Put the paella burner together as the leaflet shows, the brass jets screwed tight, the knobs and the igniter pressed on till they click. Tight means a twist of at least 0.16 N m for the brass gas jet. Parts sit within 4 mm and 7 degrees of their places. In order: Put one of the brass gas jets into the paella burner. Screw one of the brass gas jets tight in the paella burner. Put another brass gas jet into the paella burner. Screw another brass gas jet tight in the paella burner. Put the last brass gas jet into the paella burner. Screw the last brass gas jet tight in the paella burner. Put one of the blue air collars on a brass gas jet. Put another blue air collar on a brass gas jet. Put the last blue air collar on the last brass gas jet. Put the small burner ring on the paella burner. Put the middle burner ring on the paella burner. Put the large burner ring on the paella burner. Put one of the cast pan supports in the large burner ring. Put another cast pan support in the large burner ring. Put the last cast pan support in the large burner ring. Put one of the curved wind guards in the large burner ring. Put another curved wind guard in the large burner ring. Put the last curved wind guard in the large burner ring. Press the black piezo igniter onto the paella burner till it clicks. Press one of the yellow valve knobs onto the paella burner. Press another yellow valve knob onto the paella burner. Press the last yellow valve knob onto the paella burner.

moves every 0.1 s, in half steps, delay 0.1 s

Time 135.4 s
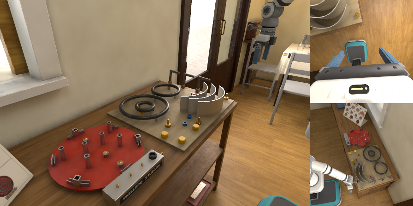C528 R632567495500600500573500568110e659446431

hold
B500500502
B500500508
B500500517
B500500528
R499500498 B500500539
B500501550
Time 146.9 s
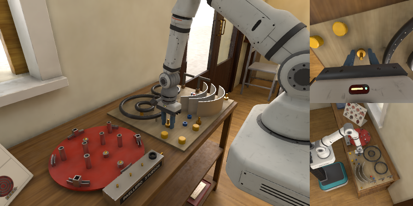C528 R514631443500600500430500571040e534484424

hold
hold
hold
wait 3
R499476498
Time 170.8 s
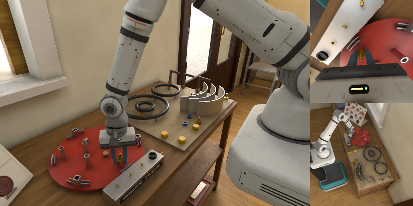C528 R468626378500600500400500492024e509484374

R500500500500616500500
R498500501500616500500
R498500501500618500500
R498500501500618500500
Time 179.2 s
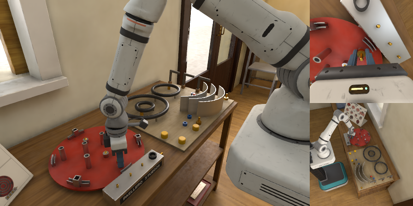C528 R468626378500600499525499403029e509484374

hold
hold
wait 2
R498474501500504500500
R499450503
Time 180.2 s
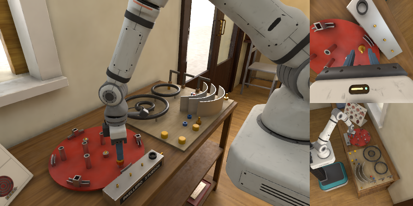C528 R469615379499600500526500403040e515476374

R552496544500436500500
R569498555502418499500
R577500563502408499500
R579500566500404500500
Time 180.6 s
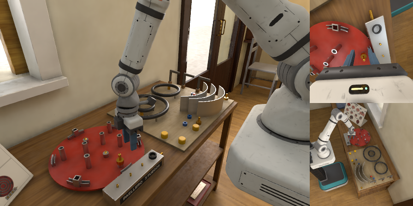C528 R479613388499600500563500423040e520471379

R579500566499404498500
R581500565500404500500
R581500565500402500500
R581500565500402500500
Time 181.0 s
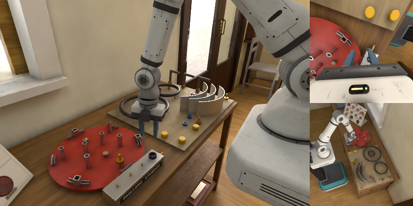C528 R495613401499600500598501480040e527467390

R579500566502404499500
R578500564502404499500
R578500564502402499500
R579500566500402500500
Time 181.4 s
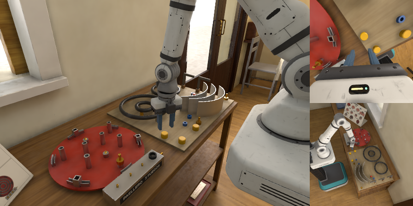C528 R512613415499600500588501547040e535465401

R581500565499402498500
R579500566502402499500
R579500566502402499500
R579500566500404500500
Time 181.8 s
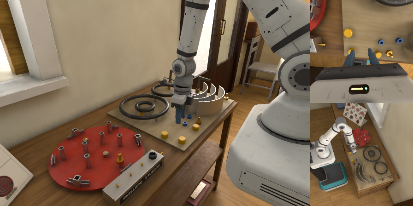C528 R528613429500600500537500593040e545464412

R577500567500404500500
R575500563500406500500
R565500555502420499500
R550504543502438499500
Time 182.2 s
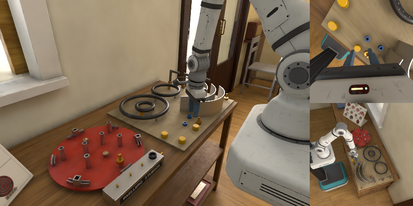C528 R544613443499600499471500596040e557465422

R531516527502460499500
R516524514502478499500
R507518505
R503506501499498498500
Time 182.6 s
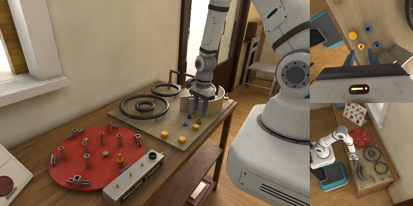C528 R551616449500600500442500581040e562467428

hold
R500500500500500500500
hold
hold
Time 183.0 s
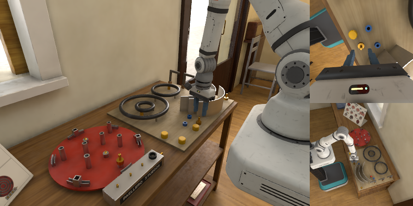C528 R552617449500600500441500581040e562468429

R499520498
R499540498
R500552500
R500550500
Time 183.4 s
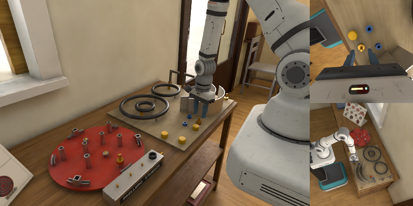C528 R552621449500600500441500581040e560471432

R502544499
R500536500
R500520500
R500506500
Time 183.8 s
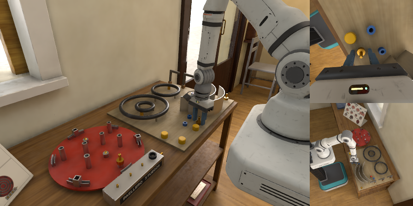C528 R552630449500600500441500581040e557479437

hold
hold
R500500500500500500460
hold
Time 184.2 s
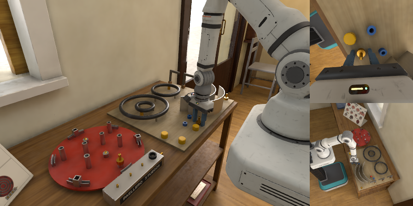C528 R552631449500600500441500581040e557480438

hold
hold
hold
hold
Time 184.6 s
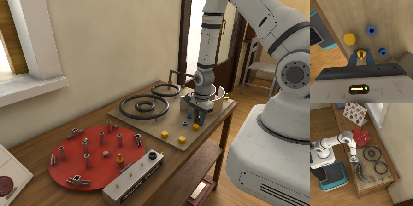C528 R552631449500600500441500581024e557480438

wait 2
R500476500
R497450499500498500500
R487424491500494500500
R473414482500488500500
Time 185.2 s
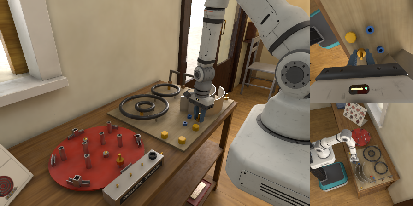C528 R551624449500600500440500580024e558476435

R452424474500478500500
R435446463498470501500
R411470450498460501500
R392488439500452500500
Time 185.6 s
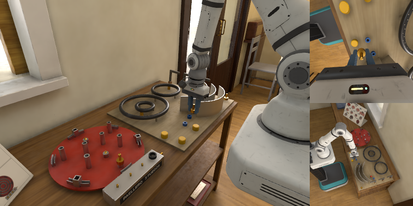C528 R541610442500600500428500569024e557464421

R382496431500448500500
R378500428498446501500
R377500431499446503500
R376502429499446503500
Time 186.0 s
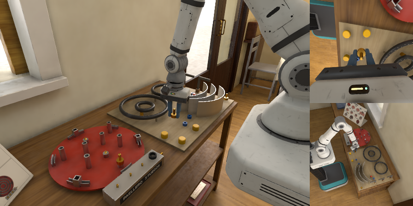C528 R516610428501600500407501537024e543464409

R376500429499446503500
R376500429498446501500
R379500430498444501500
R377502431498444501500
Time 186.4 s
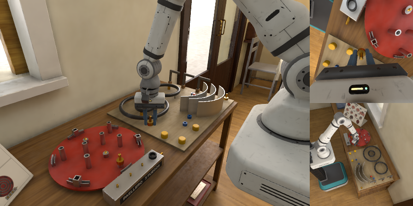C528 R491609413500600500400500500024e530467396

R376502429499446503500
R377502431499448503500
R390502438499452503500
R406506448500458500500
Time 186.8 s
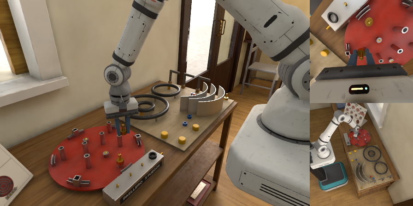C528 R466610398500600500408500462024e519474386

R432522462500470500500
R455538475499480503500
R476550487499490503500
R491548495
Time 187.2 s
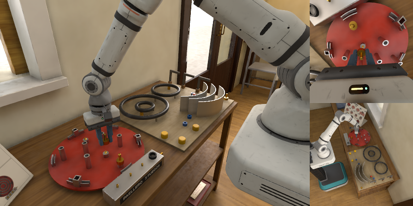C528 R453615391499600500417499444024e511483380

R499532498500498500500
hold
hold
hold
